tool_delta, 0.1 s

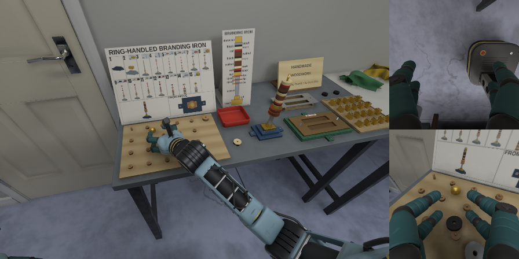R -126 466 438, -55 40 73, 80 0 60, 38, tips 19 -27 131, 19 27 131, -19 27 131, -19 -27 131. L -401 514 37, 0 100 0, 98 0 21, 112, tips 19 66 131, 19 -66 131, -19 -66 131, -19 66 131. Base. Head -12 45. Camera 1302, 0 71 71, 100 0 0

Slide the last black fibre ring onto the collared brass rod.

R485500502t500500500i500500500m500500500r500500500 L500500500500500500500 B500500500
